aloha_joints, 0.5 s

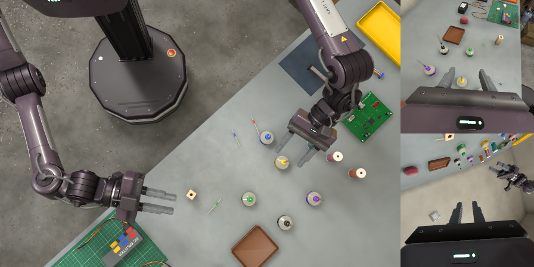R joints 51 -11 -17 52 -57 -10 34, 652 205 208, 27 95 -14, -90 30 33, 24. L joints 69 84 -67 70 -58 33 -134, 555 529 143, 58 -45 -68, -62 -79 0, 57. Torso joints 718. Camera 607 281 994, -15 1 -99, 8 100 0
[1.204, 1.466, -1.174, 1.220, -1.019, 0.582, -2.332, 0.52, 0.890, -0.184, -0.292, 0.915, -0.998, -0.174, 0.599, 0.21, 0.718]

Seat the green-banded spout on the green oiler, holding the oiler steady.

[1.349, 1.272, -1.154, 1.287, -1.191, 0.320, -2.217, 0.18, 0.919, -0.187, -0.220, 0.937, -1.054, -0.376, 0.943, 0.21, 0.718]
